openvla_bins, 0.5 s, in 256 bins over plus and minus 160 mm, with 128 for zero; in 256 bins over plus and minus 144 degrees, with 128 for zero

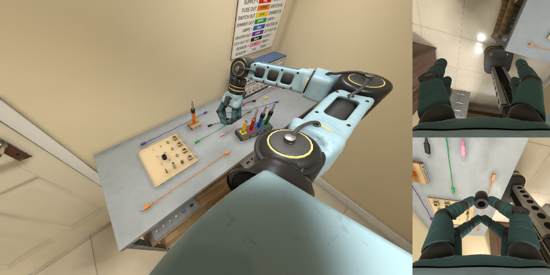R 90 -74 618, -17 76 62, 73 52 -44, 17, tips 19 -16 130, 19 17 131, -19 6 127, -19 -6 127. L -433 249 171, 0 65 76, 62 -60 51, 112, tips 19 66 131, 19 -66 131, -19 -66 131, -19 66 131. Base. Head -52 50. Camera 619, 0 -65 -76

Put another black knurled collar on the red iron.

207 86 143 128 121 119 6 128 128 128 128 128 128 128 128 128 128 128 128 128 128 128 128 128 128 255 128 128 128 128 128 128 128 128 128 128 128 128 128 128 128 128 128
